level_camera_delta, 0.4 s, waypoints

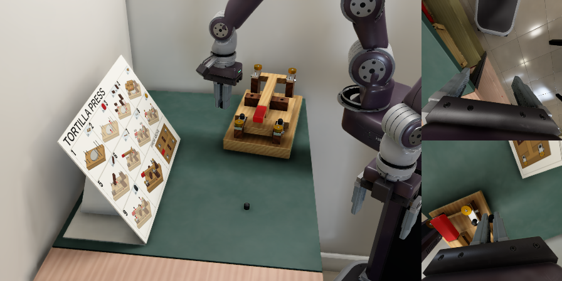R 29 619 1111, 0 100 0, -89 0 45, 13. L 342 648 676, 0 100 0, 73 0 -68, 94. Base. Camera 1602, 0 56 83, 100 1 0

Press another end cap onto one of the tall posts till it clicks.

R579441631502498501487 L500500500500500500500 B500500500
